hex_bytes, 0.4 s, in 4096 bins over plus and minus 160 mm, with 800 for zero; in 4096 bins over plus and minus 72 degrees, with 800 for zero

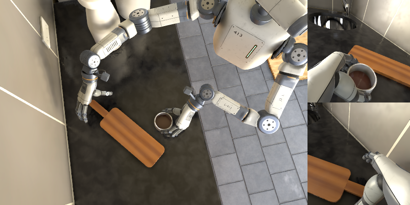R -232 1040 277, 33 90 -29, -65 -1 -76, 96, tips 15 -31 112, 21 124 112, 4 125 113, -12 125 109, -29 120 89. L 48 1063 221, -77 64 4, 5 0 100, 73, tips 16 -4 125, 21 -91 125, 4 -92 125, -13 -88 122, -28 -89 109. Camera 1109, 0 96 28, 100 0 0

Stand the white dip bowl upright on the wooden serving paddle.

8008008008008008000008008008008008008008008008008008008008008008008927F37B27F57FB808647800800800800800800800800800800800800800800800
